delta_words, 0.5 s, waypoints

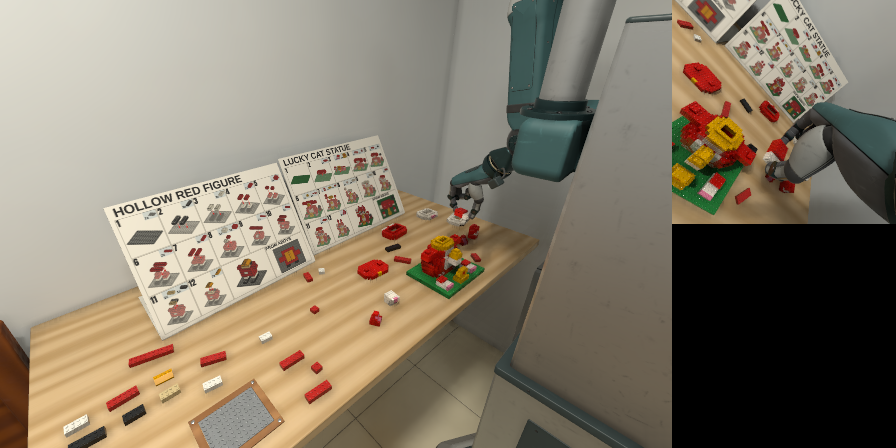R 320 370 751, 10 99 11, -61 -3 79, 19, tips 15 22 125, 15 68 126, 6 45 63. Base. Camera 533, -1 47 88, 100 3 0

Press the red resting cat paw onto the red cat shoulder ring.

R left 6 down 42 near 4 tipaway 0 close 14t501511498i501489498m500500500 B501500499
